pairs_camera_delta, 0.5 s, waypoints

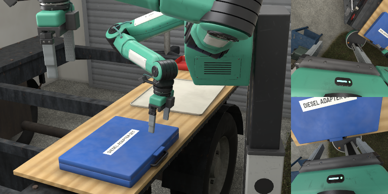R 49 95 1605, -8 90 42, 46 -34 82, 110. L -183 -73 956, 4 93 37, 15 -37 92, 110. Base. Camera 827, -4 -93 -37

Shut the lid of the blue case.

R: position x=-3 y=-42 z=+6 rotation rx=+0.2 ry=+0.0 rz=-0.1 | L: position x=+0 y=+0 z=+0 rotation rx=-0.1 ry=+0.0 rz=+0.1 | base forward=+0 left=+0 turn_left=+0.0
